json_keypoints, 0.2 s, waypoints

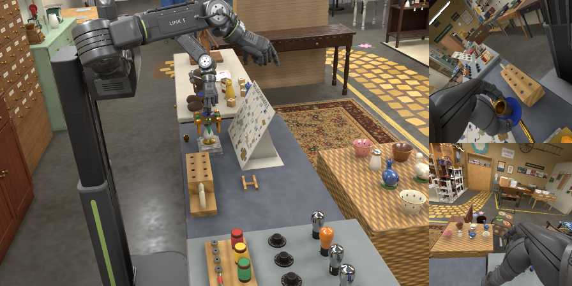R 502 -359 624, 21 44 -87, 90 -44 0, 53, tips 12 -5 104, 12 84 105, 5 37 62, -8 34 55, -18 33 50. L 375 225 255, -1 3 -100, 5 100 3, 35, tips 13 -16 104, 20 -64 106, 6 -63 105, -8 -34 55, -18 -33 50. Base. Camera 286 -1462 961, 6 89 -46, 99 -10 -7
{"right": {"points": [476.0, -411.5, 728.7, 469.0, -343.3, 623.8, 534.2, -374.9, 623.8], "thumb": [12.3, -4.8, 104.2], "index": [12.3, 83.8, 105.1], "middle": [5.2, 36.8, 62.0], "ring": [-8.2, 34.0, 55.3], "little": [-17.7, 32.6, 50.0]}, "left": {"points": [376.2, 221.6, 375.2, 376.6, 252.6, 256.0, 374.1, 197.5, 254.4], "thumb": [12.5, -15.5, 104.1], "index": [20.2, -63.5, 105.5], "middle": [5.8, -63.0, 104.9], "ring": [-8.1, -34.0, 55.3], "little": [-17.5, -32.9, 49.8]}, "base": [0.0, 0.0, 0.000]}

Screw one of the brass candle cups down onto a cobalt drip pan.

{"right": {"points": [476.3, -411.8, 728.4, 469.2, -343.5, 623.5, 534.6, -375.3, 623.6], "thumb": [12.1, -5.3, 104.2], "index": [11.7, 83.0, 105.0], "middle": [5.2, 36.9, 61.2], "little": [-18.0, 33.1, 49.4]}, "left": {"points": [375.0, 223.0, 377.7, 361.5, 247.6, 257.8, 387.8, 198.9, 257.7], "thumb": [12.4, -15.7, 104.1], "index": [20.1, -63.4, 105.5], "middle": [5.8, -63.1, 104.9], "ring": [-8.1, -33.5, 55.7], "little": [-17.3, -32.9, 50.0]}, "base": [0.0, -0.1, 0.000]}
